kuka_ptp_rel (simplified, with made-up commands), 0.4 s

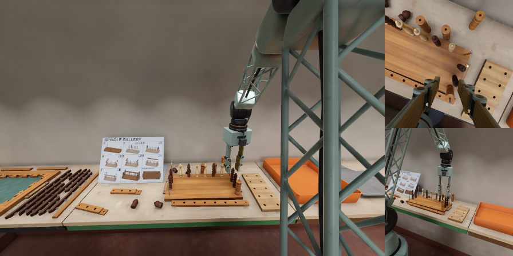R joints 26 16 118 0 46 -22, 560 -262 1014, -1 1 -100, -8 -100 -1, 50. Torso joints 11. Base. Head -21 20. Camera 67 177 1482, 88 -34 -34, -36 -93 0

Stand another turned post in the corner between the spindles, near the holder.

PTP_REL {A1 -4.04, A2 5.08, A3 -8.77, A4 -0.18, A5 3.10, A6 11.03}
